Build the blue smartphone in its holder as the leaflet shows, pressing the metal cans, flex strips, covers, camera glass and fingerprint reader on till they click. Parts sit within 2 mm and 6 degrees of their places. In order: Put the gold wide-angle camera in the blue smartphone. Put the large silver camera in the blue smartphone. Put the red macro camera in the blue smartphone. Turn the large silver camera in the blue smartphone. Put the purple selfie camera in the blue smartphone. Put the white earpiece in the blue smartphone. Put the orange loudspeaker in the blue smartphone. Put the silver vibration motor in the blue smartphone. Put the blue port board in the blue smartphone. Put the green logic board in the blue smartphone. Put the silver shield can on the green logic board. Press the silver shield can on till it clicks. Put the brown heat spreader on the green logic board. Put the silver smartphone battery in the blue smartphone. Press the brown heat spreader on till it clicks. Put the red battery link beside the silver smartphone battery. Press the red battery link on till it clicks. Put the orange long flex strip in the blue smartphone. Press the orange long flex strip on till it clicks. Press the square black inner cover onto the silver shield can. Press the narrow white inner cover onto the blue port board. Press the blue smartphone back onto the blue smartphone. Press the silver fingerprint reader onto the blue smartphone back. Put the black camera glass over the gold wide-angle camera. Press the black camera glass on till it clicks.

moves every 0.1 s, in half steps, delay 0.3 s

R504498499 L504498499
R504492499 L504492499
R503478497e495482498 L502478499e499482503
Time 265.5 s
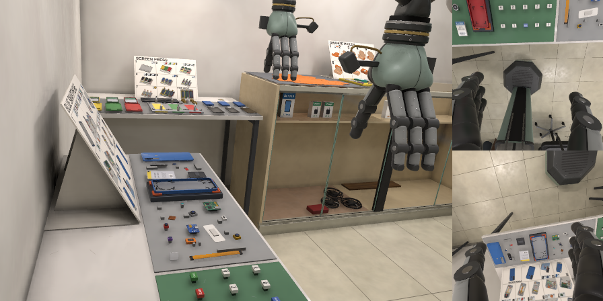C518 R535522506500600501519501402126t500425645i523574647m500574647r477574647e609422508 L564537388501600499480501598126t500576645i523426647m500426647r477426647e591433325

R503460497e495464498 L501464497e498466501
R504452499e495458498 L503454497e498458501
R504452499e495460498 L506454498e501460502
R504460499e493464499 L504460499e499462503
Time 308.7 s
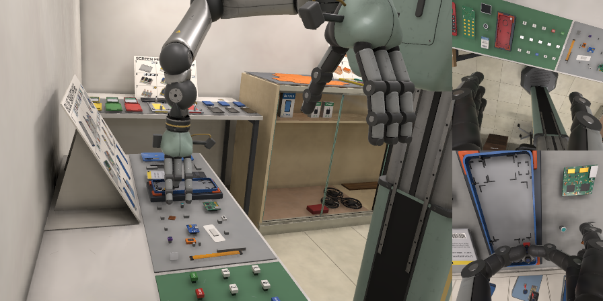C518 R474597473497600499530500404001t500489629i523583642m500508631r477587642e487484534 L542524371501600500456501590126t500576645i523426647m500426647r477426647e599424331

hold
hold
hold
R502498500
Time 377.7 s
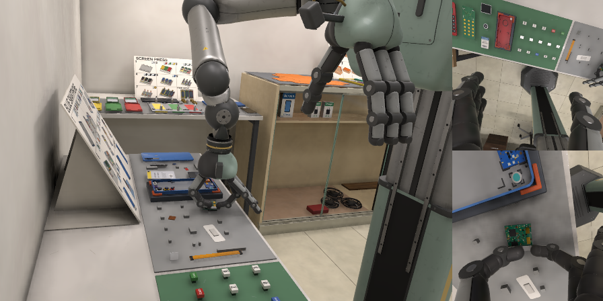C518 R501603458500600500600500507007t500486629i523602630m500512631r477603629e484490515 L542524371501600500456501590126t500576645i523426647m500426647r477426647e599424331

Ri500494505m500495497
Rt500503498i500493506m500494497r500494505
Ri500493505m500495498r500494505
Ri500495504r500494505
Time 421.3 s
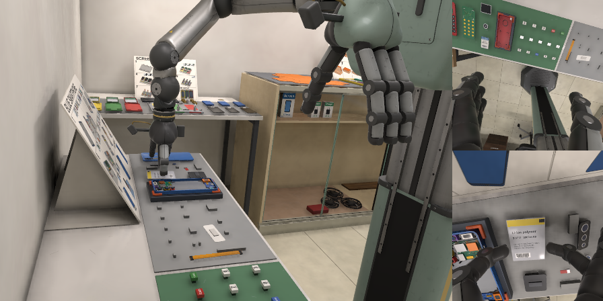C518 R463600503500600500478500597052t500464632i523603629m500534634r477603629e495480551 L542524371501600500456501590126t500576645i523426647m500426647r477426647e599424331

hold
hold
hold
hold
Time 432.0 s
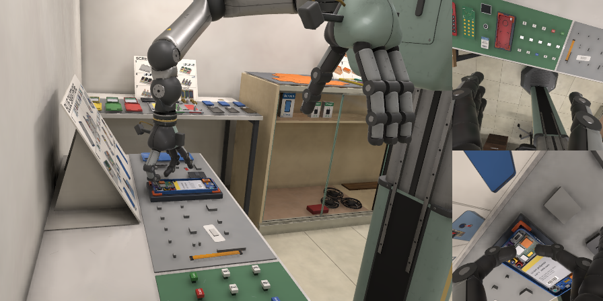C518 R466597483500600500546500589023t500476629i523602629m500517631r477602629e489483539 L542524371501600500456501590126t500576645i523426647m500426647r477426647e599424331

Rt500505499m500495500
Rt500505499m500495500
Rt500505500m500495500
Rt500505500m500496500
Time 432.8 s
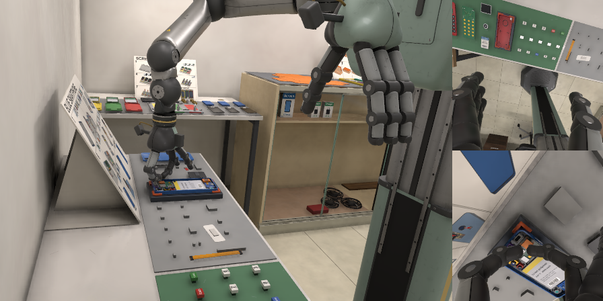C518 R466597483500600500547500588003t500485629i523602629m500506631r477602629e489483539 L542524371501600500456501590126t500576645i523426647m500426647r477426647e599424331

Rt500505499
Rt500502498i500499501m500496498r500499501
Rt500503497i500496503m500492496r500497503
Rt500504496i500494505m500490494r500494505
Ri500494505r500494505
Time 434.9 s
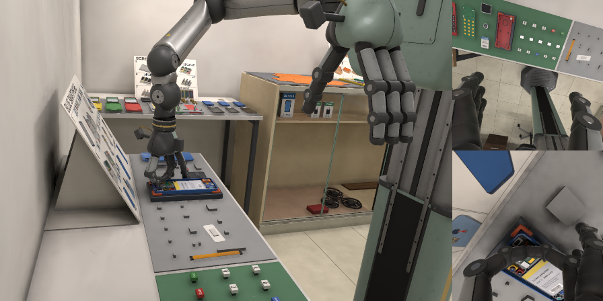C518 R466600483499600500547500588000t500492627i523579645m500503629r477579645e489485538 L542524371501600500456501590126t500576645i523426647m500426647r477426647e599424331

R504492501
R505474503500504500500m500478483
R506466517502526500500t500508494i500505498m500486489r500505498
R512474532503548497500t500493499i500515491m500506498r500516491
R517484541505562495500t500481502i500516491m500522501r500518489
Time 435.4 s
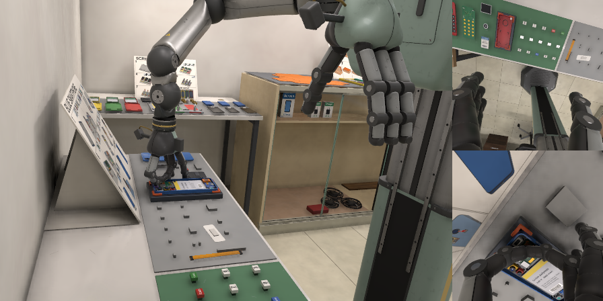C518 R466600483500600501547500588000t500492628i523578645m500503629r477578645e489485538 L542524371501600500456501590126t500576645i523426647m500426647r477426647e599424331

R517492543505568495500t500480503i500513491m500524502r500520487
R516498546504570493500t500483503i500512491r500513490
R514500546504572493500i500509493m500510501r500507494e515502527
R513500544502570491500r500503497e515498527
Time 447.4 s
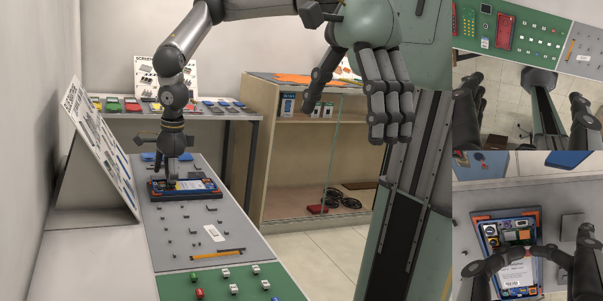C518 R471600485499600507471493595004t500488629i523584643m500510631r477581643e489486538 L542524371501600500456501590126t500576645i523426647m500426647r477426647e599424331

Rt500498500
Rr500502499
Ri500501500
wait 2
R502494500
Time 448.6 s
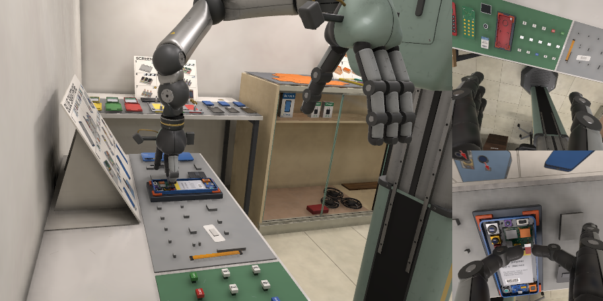C518 R471598485499600507471493595010t500485629i523587641m500513630r477584642e489485538 L542524371501600500456501590126t500576645i523426647m500426647r477426647e599424331

Ri500507494r500506495
Rt500502500i500506495m500498500r500505496
Rt500505500m500495500
hold
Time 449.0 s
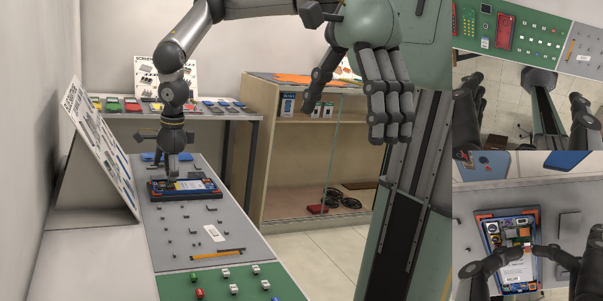C518 R471597485499600507471493595010t500485629i523597634m500513630r477598633e489485538 L542524371501600500456501590126t500576645i523426647m500426647r477426647e599424331

Rt500505500m500495500
Rt500504500m500495500
Rt500504500m500495500
Rt500500499m500499499
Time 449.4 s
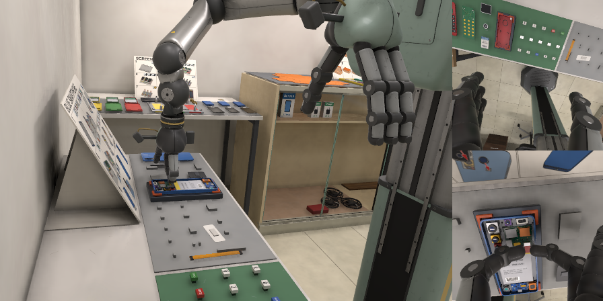C518 R471597485499600507471493595004t500488629i523602630m500510631r477603629e489485538 L542524371501600500456501590126t500576645i523426647m500426647r477426647e599424331

R504504501503500503500t500504497i500499501m500493496r500498501e495498487
R504508501507500504500t500510493i500497503m500484489r500496504
R504510501t500515489i500494505m500477482r500494505
R504512501502500501500t500515489i500492506m500477482r500494505
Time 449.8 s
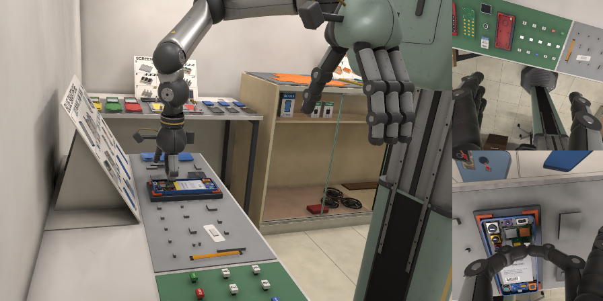C518 R471597485499600507471493595000t500491630i523602630m500506631r477603629e489485538 L542524371501600500456501590126t500576645i523426647m500426647r477426647e599424331

R502510501i500493505r500494505
R502508501i500494505r500494505
Ri500493504r500493505
Ri500493504r500493504
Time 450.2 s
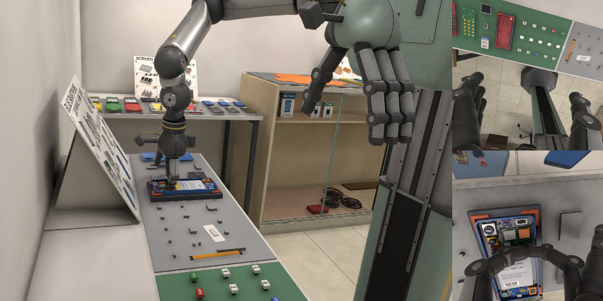C518 R471600485497599510471489595000t500493628i523597634m500504629r477598633e488486536 L542524371501600500456501590126t500576645i523426647m500426647r477426647e599424331

Ri500494504r500496503
Ri500493504r500495503
R502504501i500493504r500494503
R502488500i500496502r500498501
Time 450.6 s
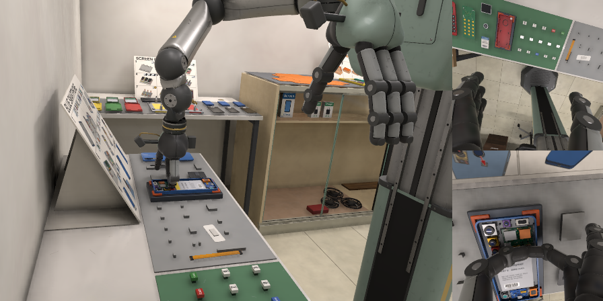C518 R471600485497599510471489595000t500493627i523588640m500504629r477590639e488486535 L542524371501600500456501590126t500576645i523426647m500426647r477426647e599424331

R504472493r500501500
R512468460t500509494i500505497m500484489r500506496
R526476423500498500500t500499499i500513492m500498497r500511493
R532486397t500492501i500513492m500508501
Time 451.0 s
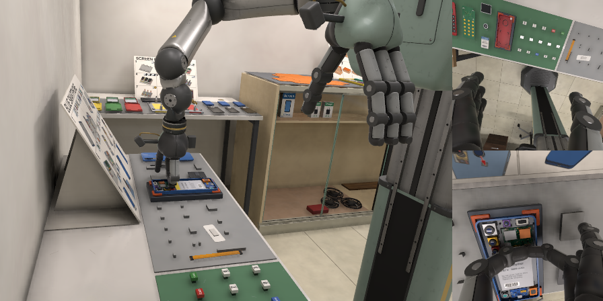C518 R472599485497599510471489595000t500493627i523581644m500504629r477584643e488486535 L542524371501600500456501590126t500576645i523426647m500426647r477426647e599424331

R534494388t500492501i500513491m500509501r500513490
R535498386500498500500i500511491m500508502
R534498388e493510390
R534498388r500503497
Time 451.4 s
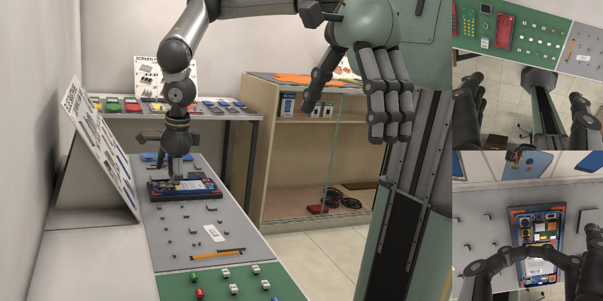C518 R475594471497599510470490595000t500491628i523591638m500506629r477594636e485485525 L542524371501600500456501590126t500576645i523426647m500426647r477426647e599424331

R532498389498498500500
R534498388498498499500i500501499
R533498388
R533498393e529492385
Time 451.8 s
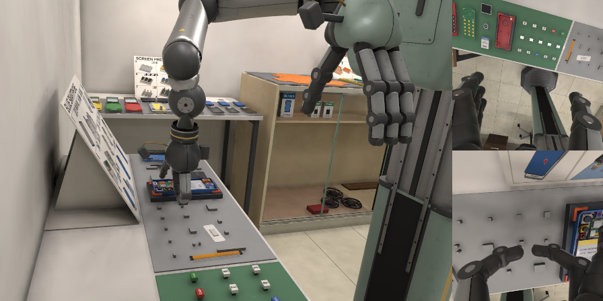C518 R481594449497599510469489595010t500485628i523601630m500513631r477601630e483488502 L542524370501600500456501590126t500576645i523426647m500426647r477426647e599424331

R531500401498498500500e533484393
R524504417e534500415
R518512442
R509518471
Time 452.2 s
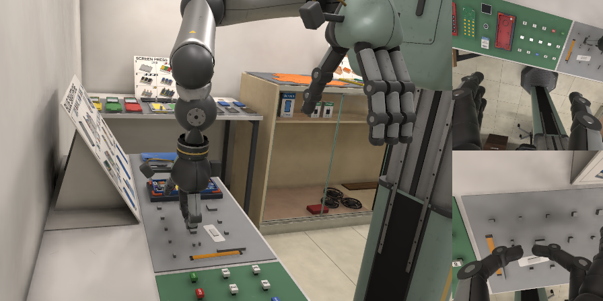C518 R488595421498600509469490595011t500485629i523602629m500513631r477602629e488489478 L542524370501600500456501590126t500576645i523426647m500426647r477426647e599424331

R503520495
R501512504
hold
hold
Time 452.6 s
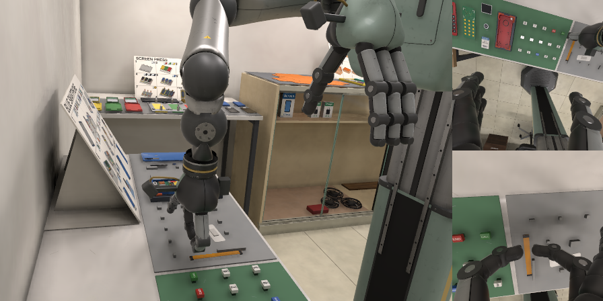C518 R492597407497600509468491594011t500485629i523602629m500513631r477602629e494490465 L542524370501600500456501590126t500576645i523426647m500426647r477426647e599424331

hold
hold
R501500504
R500500506
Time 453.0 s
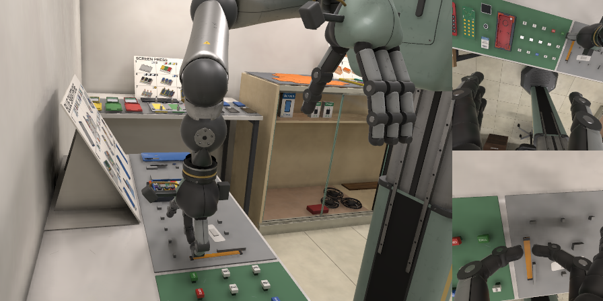C518 R492599407497600509468491594011t500485629i523602629m500514631r477602629e494491464 L542524370501600500456501590126t500576645i523426647m500426647r477426647e599424331

hold
hold
hold
R500508502
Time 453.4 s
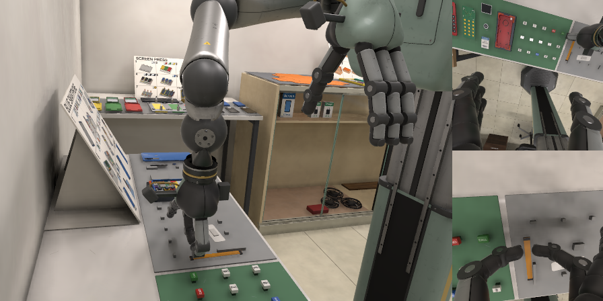C518 R492599407497600509468491594011t500485629i523602629m500514631r477602629e494492465 L542524370501600500456501590126t500576645i523426647m500426647r477426647e599424331

R500518502
R501524504
R501522504
R501516504
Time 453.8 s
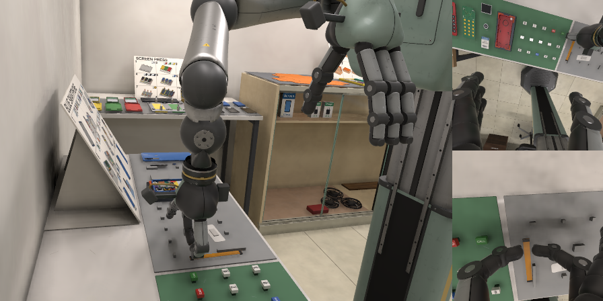C518 R492600407497600509468491594011t500485629i523602629m500514631r477602629e494492465 L542524370501600500456501590126t500576645i523426647m500426647r477426647e599424331

R502510501
hold
R500500502
hold
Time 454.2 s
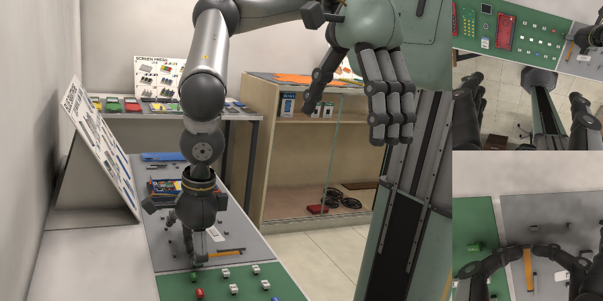C518 R492605408497600509468491594011t500485629i523602629m500514631r477602629e495495464 L542524370501600500456501590126t500576645i523426647m500426647r477426647e599424331

hold
Rt500501501m500498500
Rt500504501m500495500
hold
Rt500504500m500495500
Rt500500499m500499499
Rt500501498i500498502m500495497r500498502
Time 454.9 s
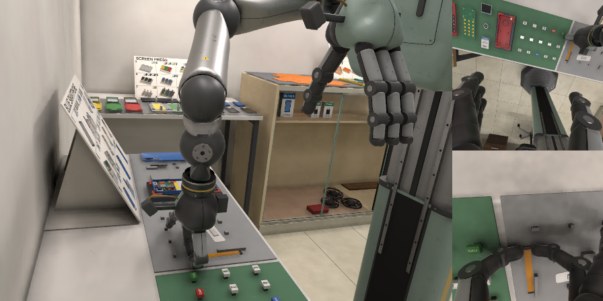C518 R492605407497600509468491594009t500486629i523602629m500512631r477602629e496495464 L542524370501600500456501590126t500576645i523426647m500426647r477426647e599424331

Rt500502498i500496504m500494496r500494505
Rt500503498i500494505
Ri500494505r500494505
Ri500494505r500494505
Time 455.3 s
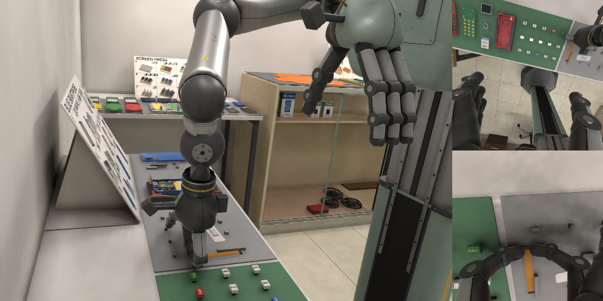C518 R492605407497600509468491594006t500487629i523602630m500510631r477602630e496495464 L542524370501600500456501590126t500576645i523426647m500426647r477426647e599424331

R501498504i500494505r500494505
R500488502i500493505r500494505
R502476501r500493505
R502474501
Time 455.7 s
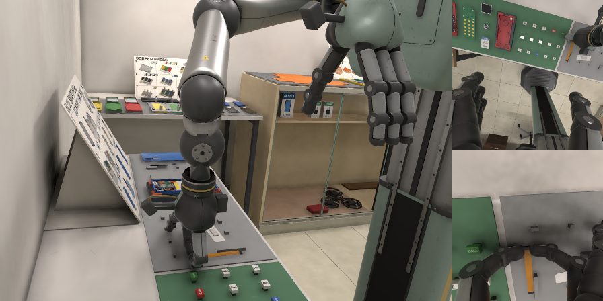C518 R492605408497600509468491594006t500486629i523595635m500510631r477597634e496495464 L542524370501600500456501590126t500576645i523426647m500426647r477426647e599424331

R502480501i500496502r500499501
R501488504i500496502r500498501
hold
Ri500496502r500499501
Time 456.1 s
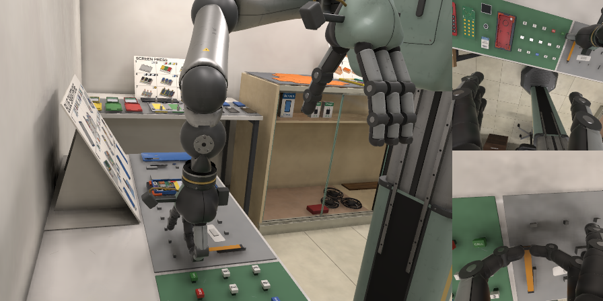C518 R492601407497600509468491594006t500486629i523589640m500510631r477590639e495493464 L542524370501600500456501590126t500576645i523426647m500426647r477426647e599424331

Rr500498501
R500496502
R500482502i500498501r500500499
R500468508r500499500
R491468537r500497501
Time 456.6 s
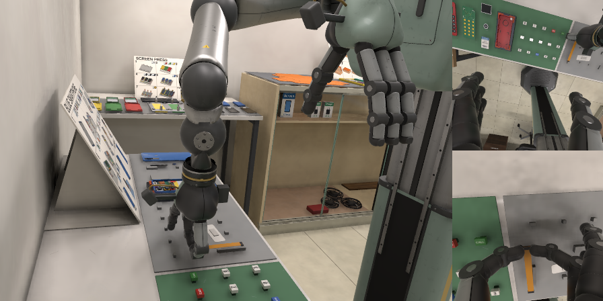C518 R492600408497600509468491594006t500486629i523583642m500510631r477588640e494492465 L542524370501600500456501590126t500576645i523426647m500426647r477426647e599424331

R483476570r500495503
R473486598
R469496613498502499500
R467498620
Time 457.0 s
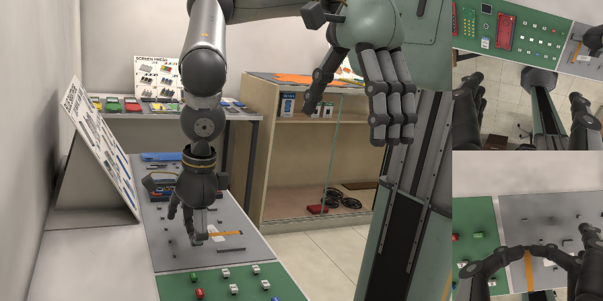C518 R490595412497600509468491594006t500486629i523582643m500510631r477586641e492489468 L542524370501600500456501590126t500576645i523426647m500426647r477426647e599424331

R468498619500502498500
R470498619
R470500617
R467500616500502498500
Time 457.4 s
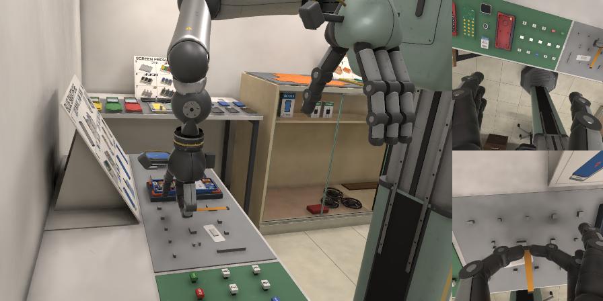C518 R484594436498600507469492595006t500486629i523582643m500510631r477583643e484486491 L542524371501600500456501590126t500576645i523426647m500426647r477426647e599424331

R470500611
R472498602
R477500588e517488574
R483506570e514490554
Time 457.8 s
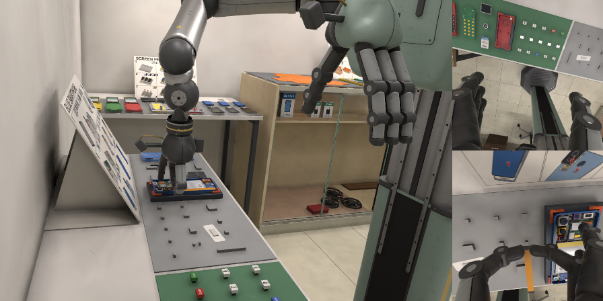C518 R477594462499600507470493595006t500486629i523582643m500510631r477582643e483484515 L542524371501600500456501590126t500576645i523426647m500426647r477426647e599424331

R488514550500502500500e511500536
R494516524e506508517
R498516509e500504498
R502510500
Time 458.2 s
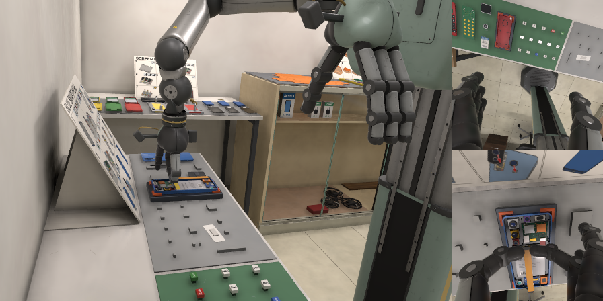C518 R472595479499600507470493595006t500486629i523582643m500510631r477582643e486481532 L542524371501600500456501590126t500576645i523426647m500426647r477426647e599423331

hold
hold
hold
hold
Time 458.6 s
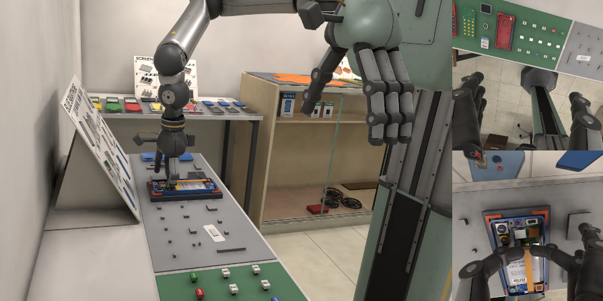C518 R472598481499600507471493595006t500486629i523582643m500510631r477582643e487483534 L542524371501600500456501590126t500576645i523426647m500426647r477426647e599424331

hold
R504500499
R503500497
R503498497498500500500
hold
R502498501
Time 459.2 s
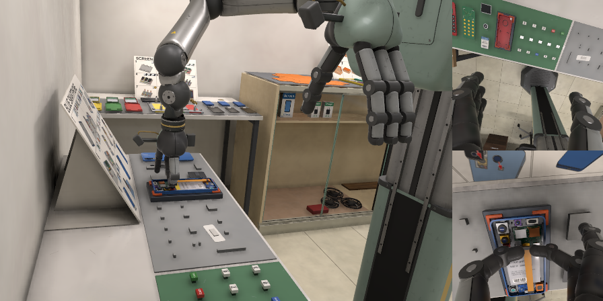C518 R472598481499600507471493595006t500486629i523582643m500510631r477582643e487483533 L542524371501600500456501590126t500576645i523426647m500426647r477426647e599424331

hold
R502500501
R500504502499500502500
R500506502
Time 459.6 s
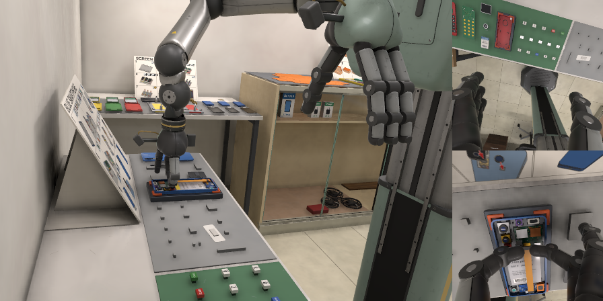C518 R472598481499600506471494595006t500486629i523582643m500510631r477582643e487483534 L542524371501600500456501590126t500576645i523426647m500426647r477426647e599424331

hold
R502500500t500502499m500497498
Rt500501500m500499500
Rt500499500m500501500
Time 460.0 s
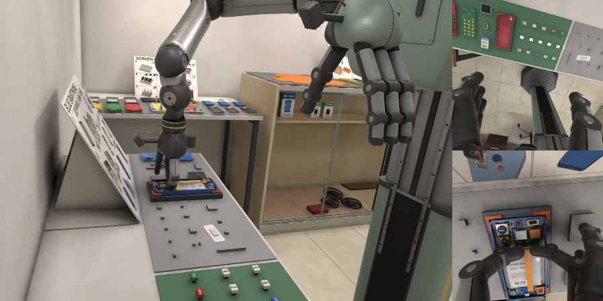C518 R472599481498600505471494595006t500486629i523582643m500510631r477582643e487483534 L542524371501600500456501590126t500576645i523426647m500426647r477426647e599424331

hold
Rt500498500m500502500
Rt500497500m500502500
Rm500502500
Rt500497500
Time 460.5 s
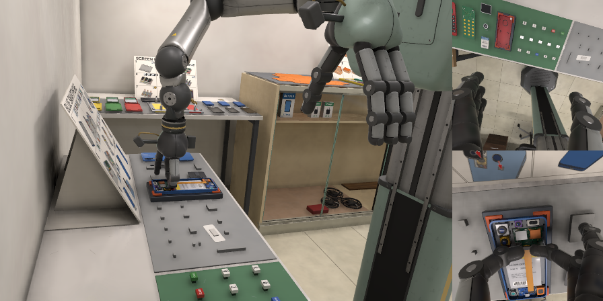C518 R472599481498600505471494595007t500486629i523582643m500511631r477582643e487483534 L542524371501600500456501590126t500576645i523426647m500426647r477426647e599424331

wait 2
R502494500
R502490500
R502488500t500500501i500507496m500501500r500507496
R502490501t500502501i500512492r500513492
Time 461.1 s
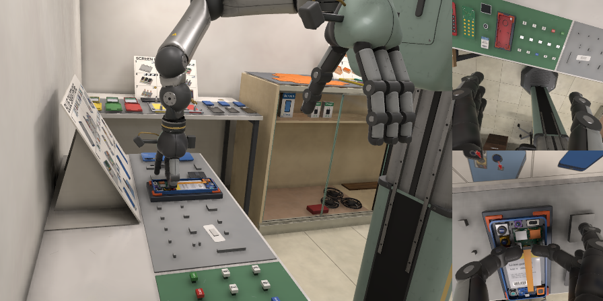C518 R472599481498600505471494595012t500483628i523582643m500513631r477582643e487483534 L542524371501600500456501590126t500576645i523426647m500426647r477426647e599424331

Ri500515490r500513491
Ri500514491r500512491
R502498500t500501500i500510493r500509493
Rr500507495
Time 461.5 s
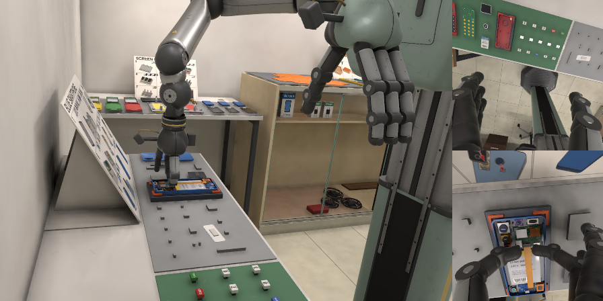C518 R472598481498600505471494595013t500483629i523587640m500513631r477588640e487482535 L542524371501600500456501590126t500576645i523426647m500426647r477426647e599424331

R504498501t500502500i500503497m500498500r500504496
R513498503t500505500i500501499m500494500
R522498507
R534498510t500505500m500494500
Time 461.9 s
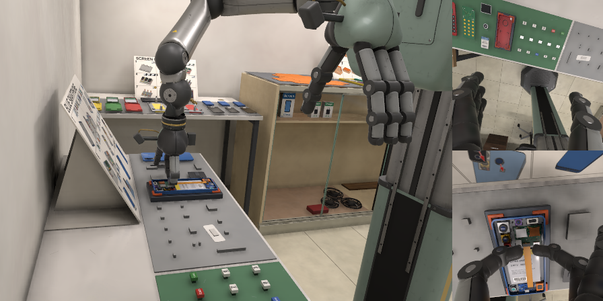C518 R472597481498600505471494595011t500485629i523601630m500514631r477601631e487482535 L542524371501600500456501590126t500576645i523426647m500426647r477426647e599424331

R540500512t500504500m500494500
R540500512t500504500
R534498510t500504500
R525498508t500502498m500496497r500504496
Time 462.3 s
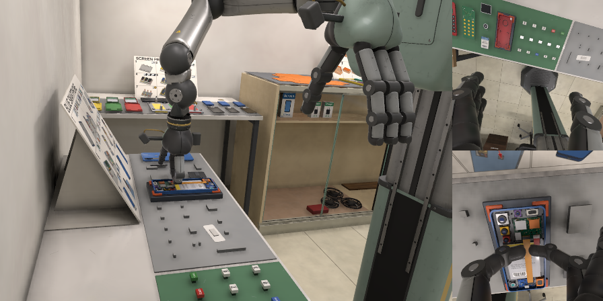C518 R476597482498600505471494595002t500489629i523602629m500508631r477598633e488482537 L542524371501600500456501590126t500576645i523426647m500426647r477426647e599424331

R518500506t500507495i500496504m500487491r500502498
R511506503t500512491i500494505m500479484r500499501
R504512501t500515488i500494505m500475479r500497503
R502512500i500494505m500476480r500495504
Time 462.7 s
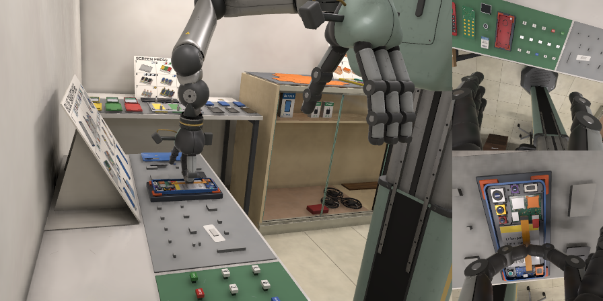C518 R483597484498600505471494595000t500492630i523602629m500506632r477598633e489483540 L542524371501600500456501590126t500576645i523426647m500426647r477426647e599424331

R502510500t500515489i500494505r500495504
R502508501i500493505r500495503
R502508501i500494504m500477482r500496502
Rr500497502
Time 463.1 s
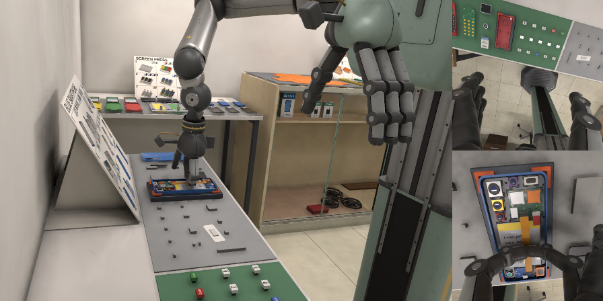C518 R484599485498600505471494595000t500493628i523597634m500504630r477595635e489484540 L542524371501600500456501590126t500576645i523426647m500426647r477426647e599424331

Ri500495503r500494503
Ri500495503r500493504
Ri500495503r500496503
R502506501i500496502r500495502
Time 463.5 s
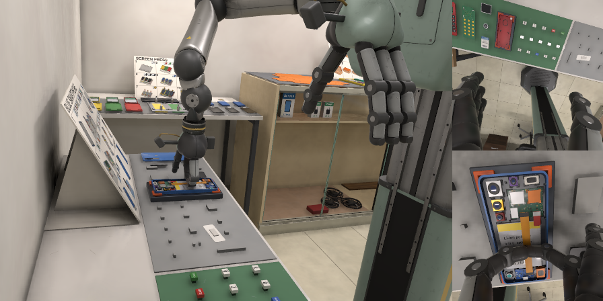C518 R484600485498600505471494595000t500493627i523589639m500504629r477589640e489484540 L542524371501600500456501590126t500576645i523426647m500426647r477426647e599424331

R502490501r500498501
R502474510r500501499
R506468540498502499500t500507494i500504497m500486489r500508495
R513474575496504499500t500494500i500513492m500504498r500514492
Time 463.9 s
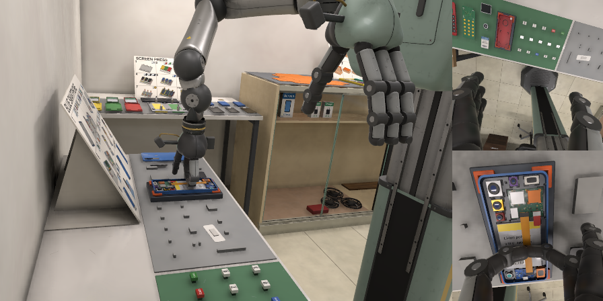C518 R484600485498600505471494595000t500493627i523584642m500504629r477584643e490484540 L542524371501600500456501590126t500576645i523426647m500426647r477426647e599424331

R516486595496504499500t500484502i500518488m500518501r500516489
R514496596496504499500t500483502m500519501r500513491
R512508580496504499500m500516502r500509492
R509516560496504499500t500492501i500504496
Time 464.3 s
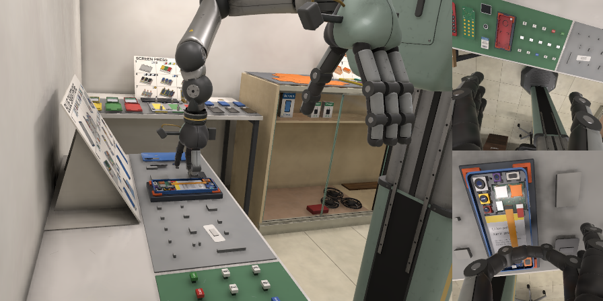C518 R485595493499600504472496596000t500492628i523587641m500504629r477588640e495481550 L542524370501600500456501590126t500576645i523426647m500426647r477426647e599424331

R504518530
R502518510i500503497r500504496
R504512499t500500499i500503498r500504496
R504502499r500504496
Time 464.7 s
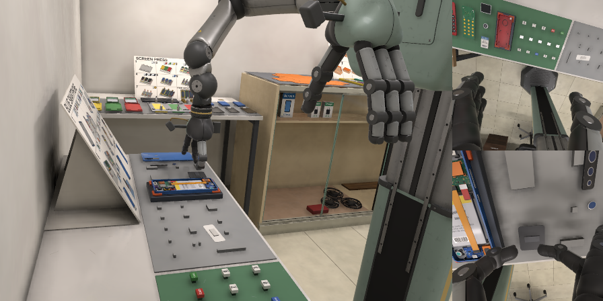C518 R488596510500600500475500597028t500476629i523600632m500522630r477600632e506480566 L542524371501600500456501590126t500576645i523426647m500426647r477426647e599424331

Ri500503497
hold
R502500500
R502506500r500504496e492498492
